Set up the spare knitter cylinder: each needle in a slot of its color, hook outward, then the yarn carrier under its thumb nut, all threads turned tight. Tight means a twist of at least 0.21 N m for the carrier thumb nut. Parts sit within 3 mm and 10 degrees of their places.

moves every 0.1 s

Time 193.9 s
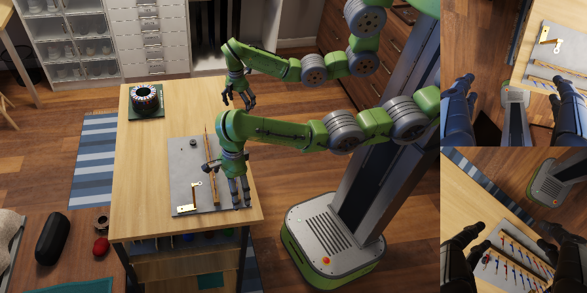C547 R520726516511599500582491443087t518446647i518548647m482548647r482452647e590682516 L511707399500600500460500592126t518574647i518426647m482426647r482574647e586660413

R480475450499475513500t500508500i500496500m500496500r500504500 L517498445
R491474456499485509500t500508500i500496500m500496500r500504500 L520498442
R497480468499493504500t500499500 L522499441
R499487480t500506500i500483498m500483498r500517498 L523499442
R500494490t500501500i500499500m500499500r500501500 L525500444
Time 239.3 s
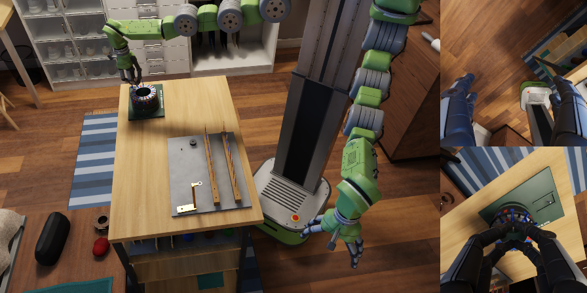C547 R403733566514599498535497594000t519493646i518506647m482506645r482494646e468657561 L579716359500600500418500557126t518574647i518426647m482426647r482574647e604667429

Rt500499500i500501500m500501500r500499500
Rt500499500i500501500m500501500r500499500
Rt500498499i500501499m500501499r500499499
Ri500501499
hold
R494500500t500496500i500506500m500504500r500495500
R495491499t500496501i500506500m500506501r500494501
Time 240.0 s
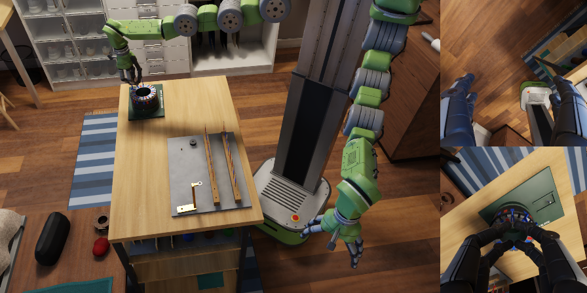C547 R403733566514599498535497594005t519489645i518510646m482509645r482491645e468657561 L579716359500600500418500557126t518574647i518426647m482426647r482574647e604667429

R497483496r500494501e508510498 Le503502500
R505479489t500498501m500504501r500496501
R514479481500501500500m500502501
R525484471500504500500
R535491460500507500500
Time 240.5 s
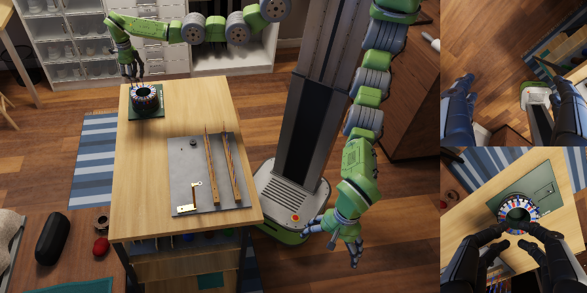C547 R409722558513599497537498593013t519485646i518514646m482515646r482485646e476666557 L579716359500600500418500557126t518574647i518426647m482426647r482574647e604668429

R543498451500509500500
R546503447501512500500
R548506446501514500500
R548508446500516500500 L498501500
R547510447500516500500
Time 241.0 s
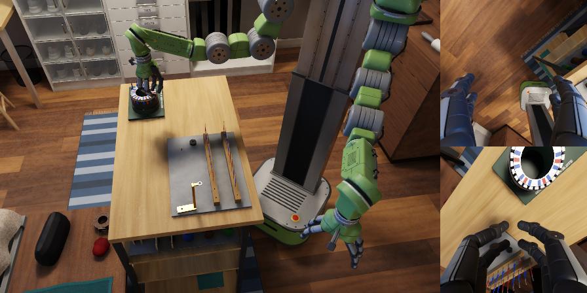C547 R433722531509600496557498582013t519485646i518514646m482515646r482485646e499680546 L579716358500600500418500557126t518574647i518426647m482426647r482574647e604668429

R547511447501516500500
R548511446501515500500
R548511445501515500500
R547511446501516500500
R547511446501516501500
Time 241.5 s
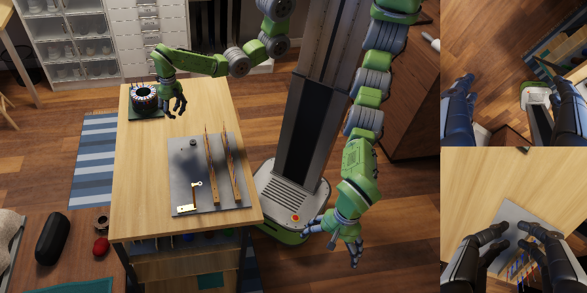C547 R458726502505600496577498563013t519485646i518514646m482515646r482485646e517690538 L579716359500600500418500557126t518574647i518426647m482426647r482574647e604668429

R547511446501516501500
R547511447501516500500
R547511447501516500500
R548511447501515500500
R547510447501515501500
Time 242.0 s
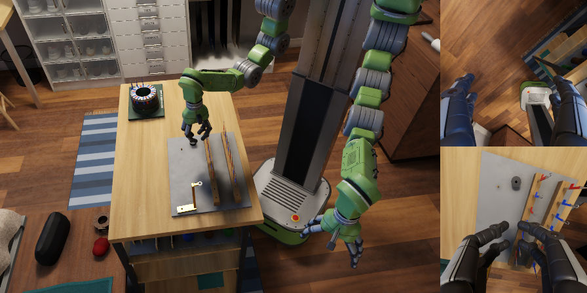C547 R480730477502600498591499541013t519485646i518514646m482515646r482485646e527697529 L579716359500600500418500557126t518574647i518426647m482426647r482574647e604668429

R547510447501515501500
R547510447501514500500
R547510447500511500500
R545509450500508500500
R540508457500505499500
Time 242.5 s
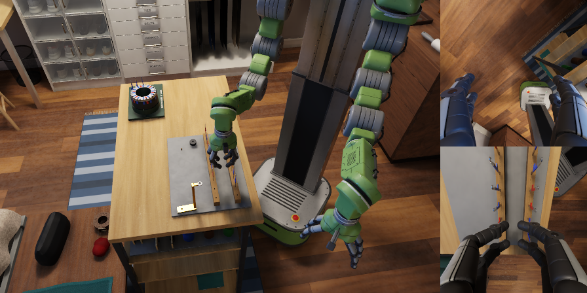C547 R507735446500600501598500518013t519485646i518514646m482515646r482485646e532700513 L579716358500600500418500557126t518574647i518426647m482426647r482574647e604668429

R531506466
R521504477
R511503487499500500500
hold
R499501499
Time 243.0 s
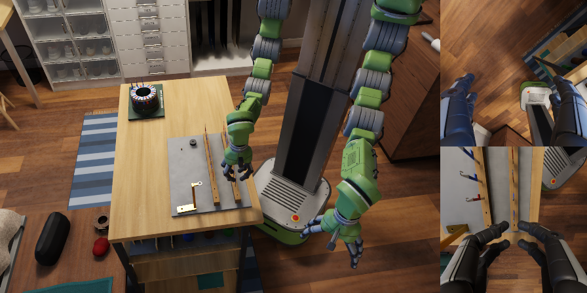C547 R517737435500600501599500516013t519485646i518514646m482515646r482485646e535699505 L579716358500600500418500557126t518574647i518426647m482426647r482574647e604668430

hold
hold
R499512500
R500522500
R500522500
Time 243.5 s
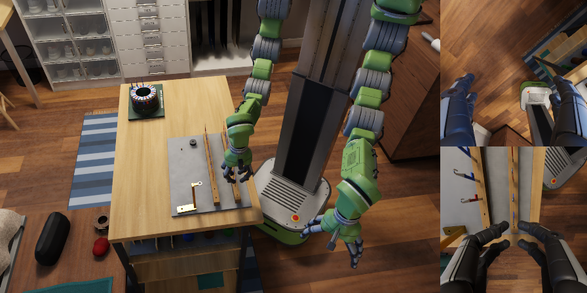C547 R517740435500600501599500516013t519485646i518514646m482515646r482485646e535701506 L579716359500600500418500557126t518574647i518426647m482426647r482574647e604668429

R499515500499500500500t500502500i500498500m500498500r500502500
R499509500t500505500i500496500m500496500r500504500
Rm500496500
Rt500505500i500496500m500495500r500504500
Rt500505500i500496500m500495500r500504500
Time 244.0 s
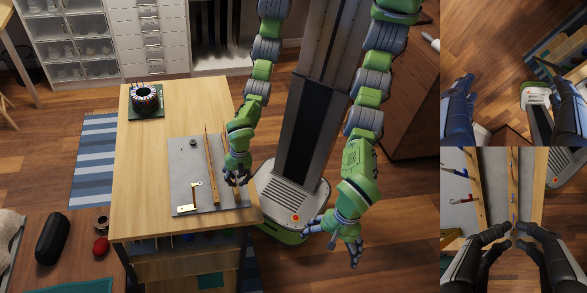C547 R518745435500600500599500516004t519491646i518511646m482511646r482489646e536702507 L579716359500600500418500557126t518574647i518426647m482426647r482574647e604668429

Rt500505500i500496500m500495500r500504500
Rt500504500i500496500m500495500r500504500
R498500500t500499500i500501500r500504500
R498499500t500506497i500491496m500492496r500507497
R498495500t500516491i500477487m500478487r500521488
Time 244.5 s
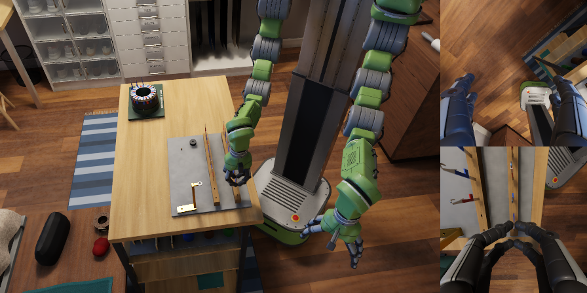C547 R518744435500600500599500516000t519493647i518509647m482506647r482493647e536702507 L579716359500600500418500557126t518574647i518426647m482426647r482574647e604668429

R499489500t500525484i500465477m500467476r500533477
R499482500t500526483i500464475m500465474r500535475
R497477499m500466475
R491472499r500534476
R481471499
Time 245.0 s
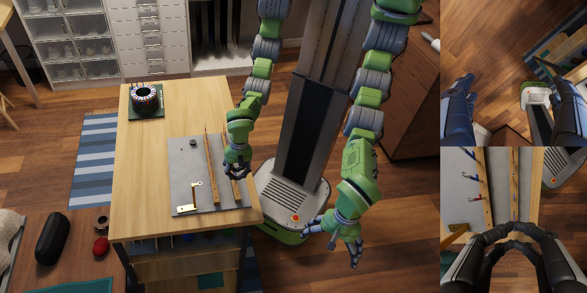C547 R516734435500600499599500516000t519496645i518507646m482504645r482495645e535698505 L579716359500600500418500557126t518574647i518426647m482426647r482574647e604668429

R462475497500497500500t500525485
R445482497500493500500
R435489505500488500500
R435493516500483500500
R441495531500480500500
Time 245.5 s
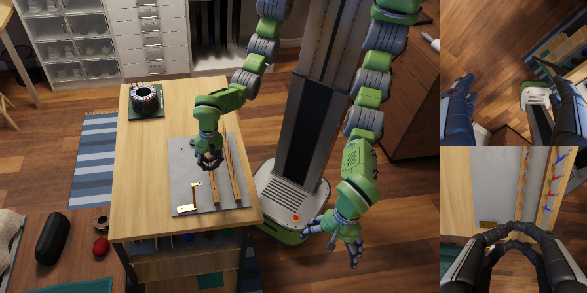C547 R490724438500600499595500532000t519496646i518507646m482504645r482495645e522689503 L579716358500600500418500557126t518574647i518426647m482426647r482574647e604668429

R448496543500479500500
R453498552500478500500
R457498556500477500500
R459499557500477500500
R459499557500478500500
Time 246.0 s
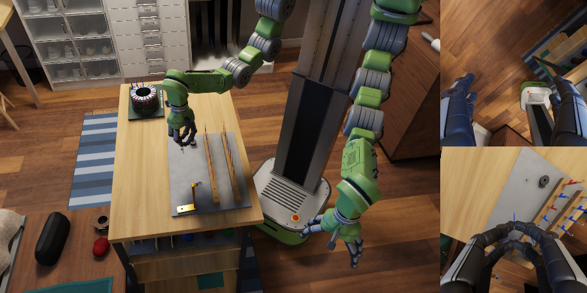C547 R467722466501600498575500566000t519496646i518507646m482504645r482495645e514686519 L579716359500600500418500557126t518574647i518426647m482426647r482574647e604668429

R458500557500478500500
R458500558501477500500
R458499558501477501500
R458499558501478501500
R457499558500478500500
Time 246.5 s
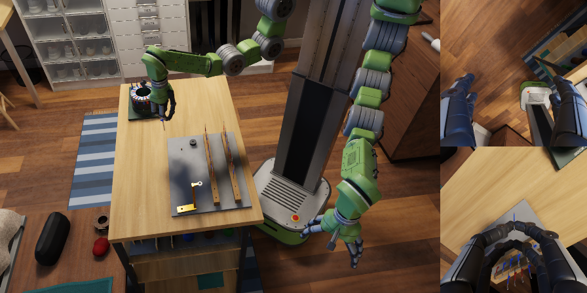C547 R447720498502600499543500590000t519496646i518507646m482504645r482495645e508682533 L579716359500600500418500557126t518574647i518426647m482426647r482574647e604668429

R457499558500478500500
R457499558501478500500
R456499559501477500500
R456499558501478500500
R456499558500480501500
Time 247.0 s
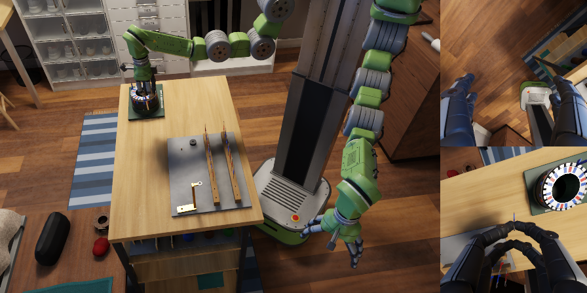C547 R426719530503600500504500600000t519496646i518507646m482504645r482495645e495673544 L579716359500600500418500557126t518574647i518426647m482426647r482574647e604668429

R456499557500483501500
R456499556501487501500e472471522 Le503502500
R460500549501492501500e475475520
R467502539500496501500e478486517 Le503502499
R478506525
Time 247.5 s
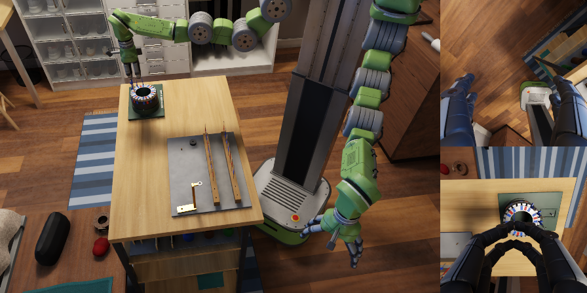C547 R407718558503600500483501599000t519496646i518507646m482504645r482495645e480662556 L579716359500600500418500557126t518574647i518426647m482426647r482574647e604669429

R486506512
R493507503
hold
hold
hold
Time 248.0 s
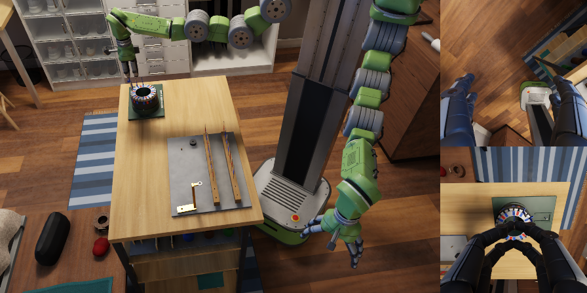C547 R404720561502600500483500599000t519496646i518507646m482504645r482495645e477661558 L579716359500600500418500557126t518574647i518426647m482426647r482574647e604668429

hold
R495502498
R493503497501500500500
R492504497
R494506498
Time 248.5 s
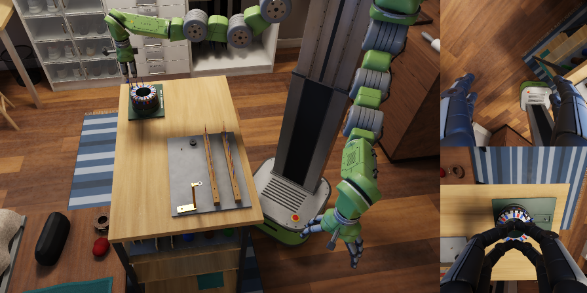C547 R403720560502600501483500599000t519496646i518507646m482504645r482495645e476661557 L579716359500600500418500557126t518574647i518426647m482426647r482574647e604668429

R495506498
R496508499
R496508500
R497508500
R498507500
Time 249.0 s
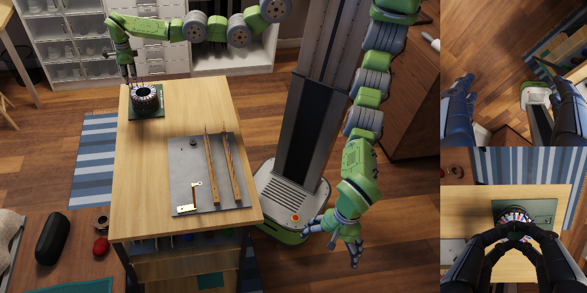C547 R402723560502600501483500599000t519496646i518507646m482504645r482495645e476662557 L579716359500600500418500557126t518574647i518426647m482426647r482574647e604668429

R498506500
R498504500
hold
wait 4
R496502500
hold
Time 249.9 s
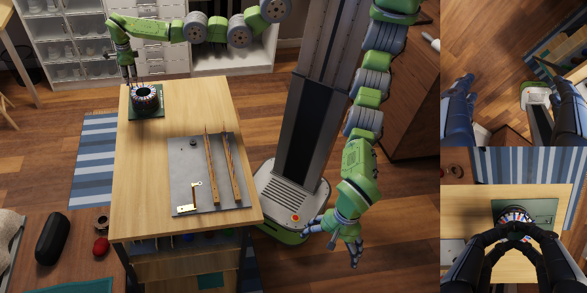C547 R402724560502600501483500599000t519496646i518507646m482504645r482495645e476662557 L579716359500600500418500557126t518574647i518426647m482426647r482574647e604668429

R496503500
hold
hold
R498505500
R498509500
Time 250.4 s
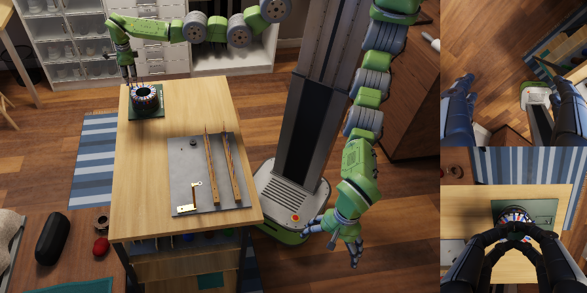C547 R402724560502600501483500599000t519496646i518507646m482504645r482495645e476663557 L579716359500600500418500557126t518574647i518426647m482426647r482574647e604668429

R498515500
R497519499
R497520499
R496516500
R496512500
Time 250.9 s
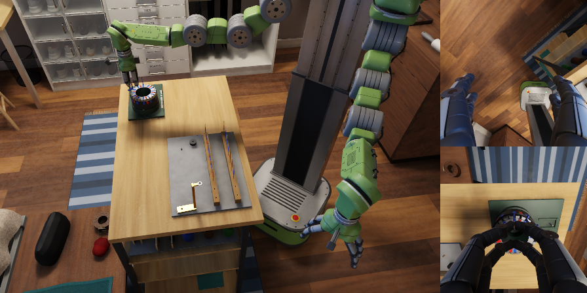C547 R403732560502600501483499599000t519496646i518507646m482504645r482495645e476666557 L579716359500600500418500557126t518574647i518426647m482426647r482574647e604668429

R497508500t500519489i500471483m500473483r500527483
Rt500507497i500489496m500490496r500510496
Rt500499500i500501500m500501500r500499500
Rt500499500r500499500
Rt500499499i500501499m500501499r500499499
Rt500498499i500502499m500501499r500499499
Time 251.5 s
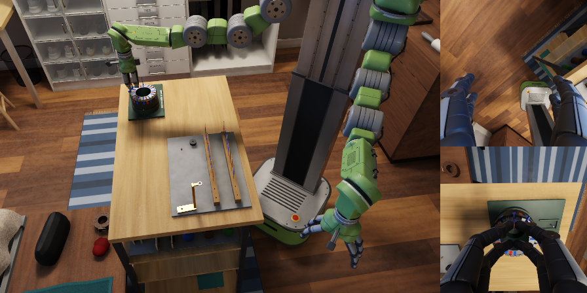C547 R403733560502600501483500599000t518493646i518510646m482506646r482492646e476667557 L579716359500600500418500557126t518574647i518426647m482426647r482574647e604668429

Rm500502500
hold
R497501499t500496501i500503501m500504501r500497501
R497494499t500494501i500504501m500506501r500494501
R499485497i500503501m500506501
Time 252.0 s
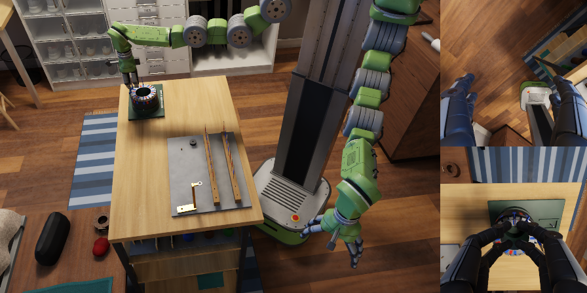C547 R403732560502600501483499599008t518489646i518513646m482511646r482489646e476666557 L579716359500600500418500557126t518574647i518426647m482426647r482574647e604668429

R507476489500502500500t500497500
R517473478500504500500
R529481463500509499500t500499500i500501500m500501500
R539491451500514499500
R544501446500520499500
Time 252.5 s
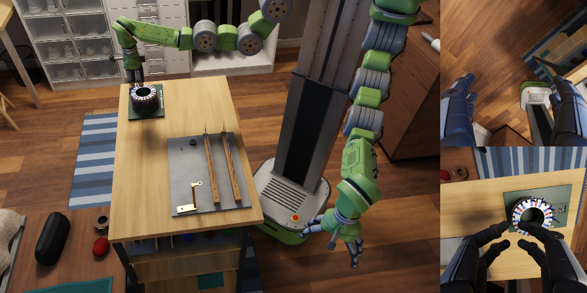C547 R414721546501600501495499600014t518485646i518515646m482515647r482486646e487670550 L579716359500600500418500557126t518574647i518426647m482426647r482574647e604668429

R545506445500524499500
R544509445500526499500
R544510445500526499500
R543511445500526499500
R543511445500526499500
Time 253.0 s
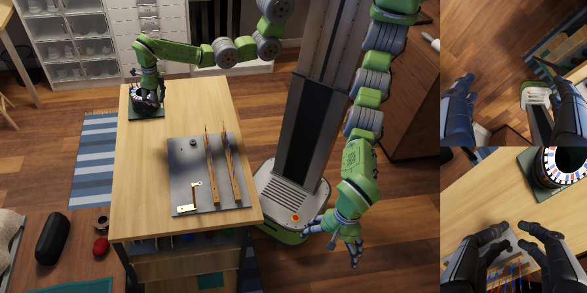C547 R437724517501600500539499592014t518485646i518515646m482515647r482486646e506681540 L579716359500600500418500557126t518574647i518426647m482426647r482574647e604668429

R543511444499526499500
R543511445499526499500
R542512446500526499500e525510485
R541512446500526499500
R541511446500526500500
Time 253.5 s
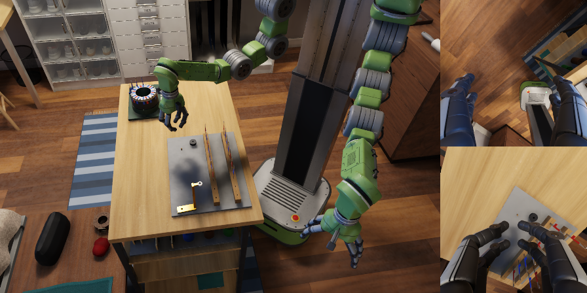C547 R460729487500600500577499564014t518485646i518515646m482515647r482486646e517688531 L579716359500600500418500557126t518574647i518426647m482426647r482574647e604668429

R541510447500525500500
R541511447499525500500
R541511448499525500500
R541510448500521499500
R540509450500516499500
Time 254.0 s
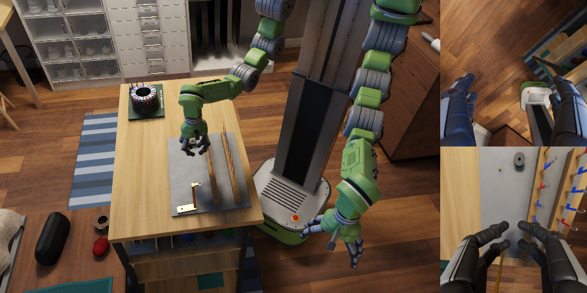C547 R481734459500600501597500526014t518485646i518515646m482515647r482486646e523694519 L579716359500600500418500557126t518574647i518426647m482426647r482574647e604668429

R536509456499510500500
R530508464499506500500
R521505475
R512503485
R505503493
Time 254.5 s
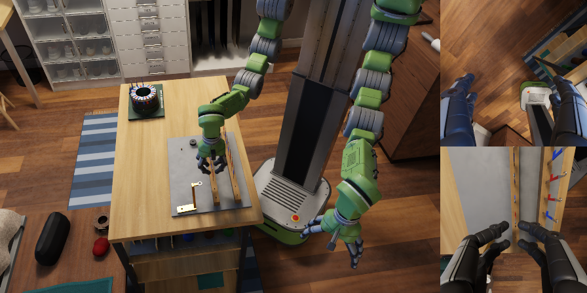C547 R495736442500600501599500515014t518485646i518515646m482515647r482486646e527694509 L579716358500600500418500557126t518574647i518426647m482426647r482574647e604668429

R500502497
R498501499
hold
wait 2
R499501500
R500501500
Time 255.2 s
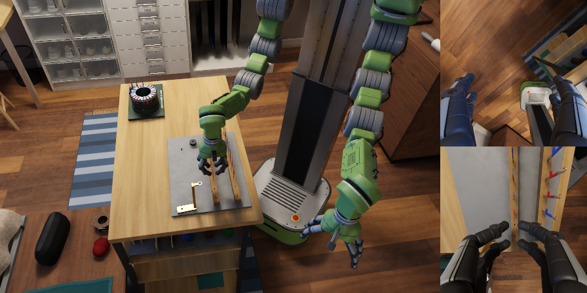C547 R496736442500600500599500515014t518485646i518515646m482515647r482486646e527694509 L579716358500600500418500557126t518574647i518426647m482426647r482574647e604668429

hold
hold
hold
R498513500
R499523501
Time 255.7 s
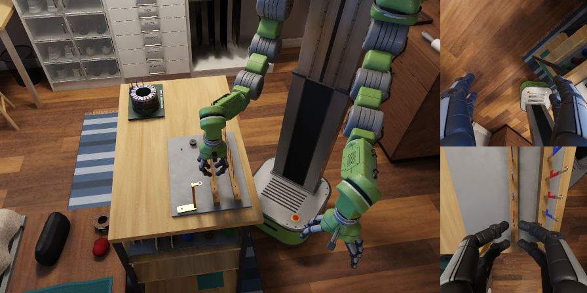C547 R496740442500600501599500515014t518485646i518515646m482515647r482486646e527695509 L579716359500600500418500557126t518574647i518426647m482426647r482574647e604668429

R499523501
R499516500t500502500i500498500m500497500r500502500
R499509500499500499500t500504500i500495500m500495500r500504500
Rt500504500m500495500
Rt500504500i500495500m500495500r500504500
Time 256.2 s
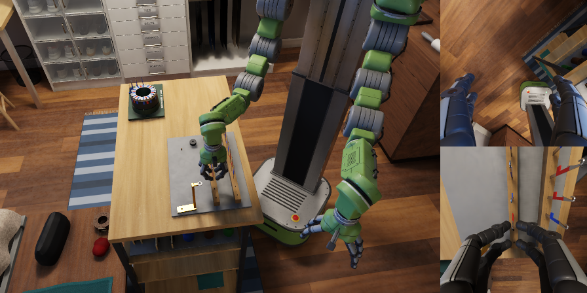C547 R496745442501600500599499515006t518489646i518511646m482510647r482489646e527698510 L579716359500600500418500557126t518574647i518426647m482426647r482574647e604668429

Rt500504500i500495500m500495500r500504500
Rt500504500i500495500m500495500r500504500
Rt500504500i500495500m500496500r500504500
Rt500501500i500499500m500499500r500502500
R498499500t500510495i500485492m500485492r500514493
R498495500t500519489i500471482m500471482r500527484
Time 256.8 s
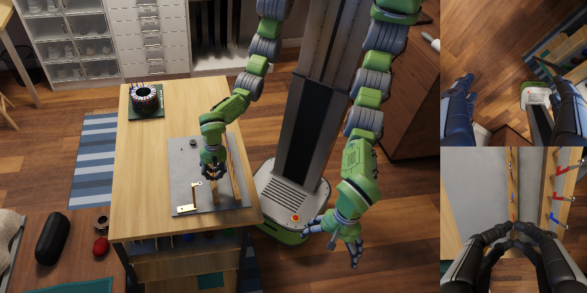C547 R496745442501600500599499515000t518492647i518508647m482506647r482493647e527698510 L579716359500600500418500557126t518574647i518426647m482426647r482574647e604668429

R499489499t500526483i500463473m500463473r500535475
R499482499i500464474m500465474
R498478501m500465474r500535475
R494474505
R488474512t500524485
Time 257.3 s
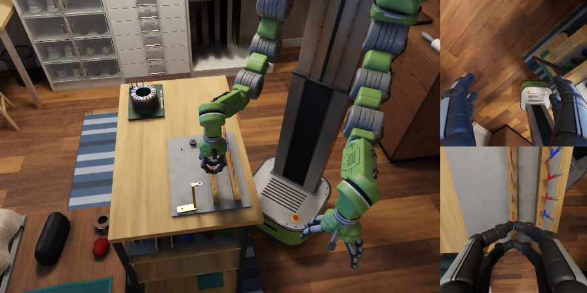C547 R496736443501600500599499515000t518495645i518506646m482504646r482494645e527694510 L579716358500600500418500557126t518574647i518426647m482426647r482574647e604668429

R477478527500499500500
R467484542501498500500
R461490550501498500500
R459494553501497500500
R458496554501496500500
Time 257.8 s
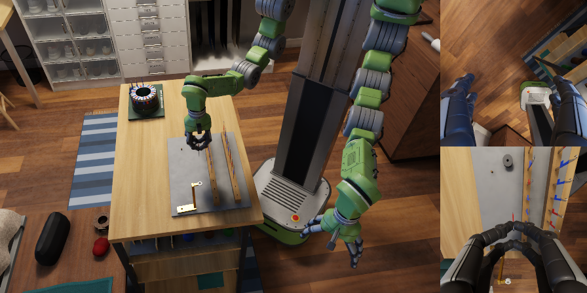C547 R481725465500600499598500519000t518495645i518506646m482504646r482494645e523690522 L579716359500600500418500557126t518574647i518426647m482426647r482574647e604668429

R458496554501495500500
R458497553501496500500
R458498553500496500500
R458498554500496500500
R458497554501495500500
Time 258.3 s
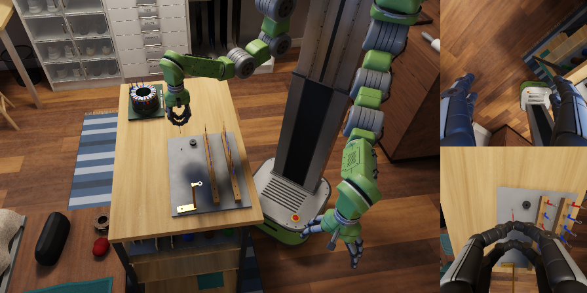C547 R461723494501600498597500526000t518495645i518506646m482504646r482494645e519687535 L579716359500600500418500557126t518574647i518426647m482426647r482574647e604668429

R458497553501495500500
R458497553501496500500
R459497553501496500500
R459497553500496501500
R458497553500496501500
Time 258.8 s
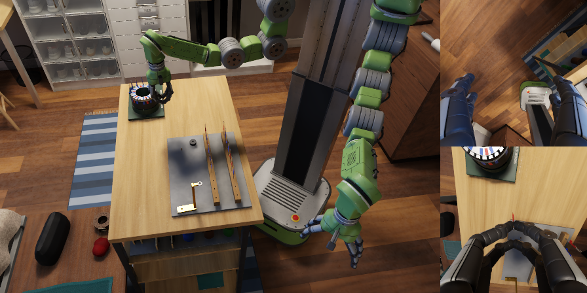C547 R441720523501600498594499534000t518495645i518506646m482504646r482494645e509681543 L579716359500600500418500557126t518574647i518426647m482426647r482574647e604668429

R458497553501496501500
R458498553501496500500
R458499553500496500500
R458499553500497501500
R459499551500497501500
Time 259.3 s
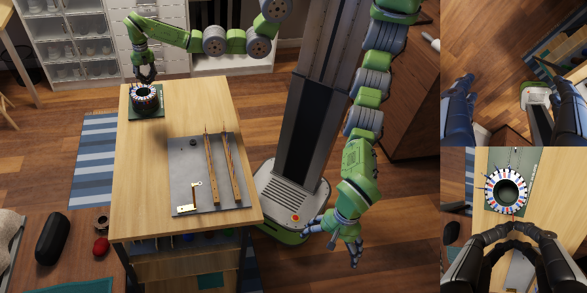C547 R421718552502600498592499540000t518495645i518506646m482504646r482494645e493674554 L579716359500600500418500557126t518574647i518426647m482426647r482574647e604668429

R463500545
R469502537
R479506523
R488508511
R494507503501500501500
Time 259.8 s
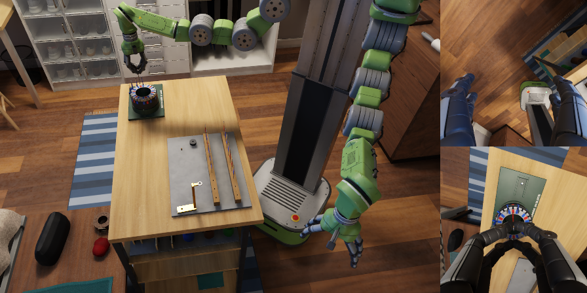C547 R409719569502600498591499542000t518495645i518506646m482504646r482494645e482668562 L579716359500600500418500557126t518574647i518426647m482426647r482574647e604668429

hold
hold
hold
hold
R496504501501500499500
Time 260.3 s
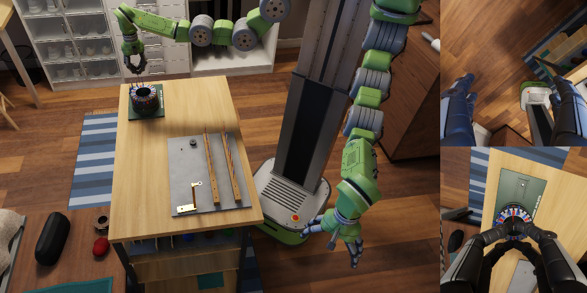C547 R409719569501600498591500542000t518495645i518506646m482504646r482494645e482668562 L579716359500600500418500557126t518574647i518426647m482426647r482574647e604668429

R495505503501500498500
R494505504501500498500
R495505503501500498500
R496506502
R497508501
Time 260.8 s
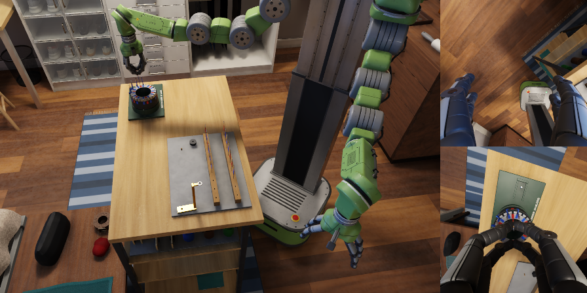C547 R408721571504600500591496542000t518495645i518506646m482504646r482494645e479667562 L579716359500600500418500557126t518574647i518426647m482426647r482574647e604668429

R497508500
R497508499
R497507499
R498506499
hold
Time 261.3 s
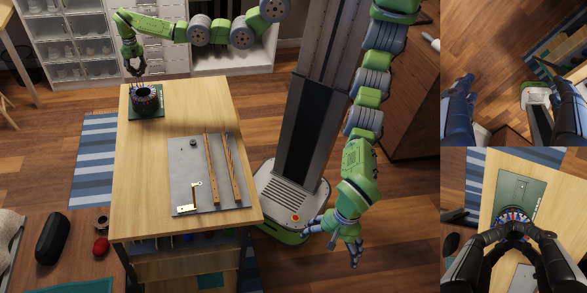C547 R408724571504600500591496542000t518495645i518506646m482504646r482494645e480668562 L579716359500600500418500557126t518574647i518426647m482426647r482574647e604668429

hold
R497502500
hold
hold
hold
R496502500
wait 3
